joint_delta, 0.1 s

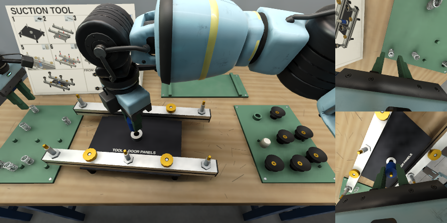R joints 128 0 -89 89 -81 91 137, 431 85 969, 0 0 -100, -74 -67 0, 26. L joints 116 61 -85 79 88 -92 -68, 558 464 910, 0 0 -100, -100 -7 0, 33. Torso joints 383. Base. Head 0 50. Camera 200 0 1281, 65 0 -76, 0 -100 0

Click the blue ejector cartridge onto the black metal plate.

R496500496501496496500474 B500500500
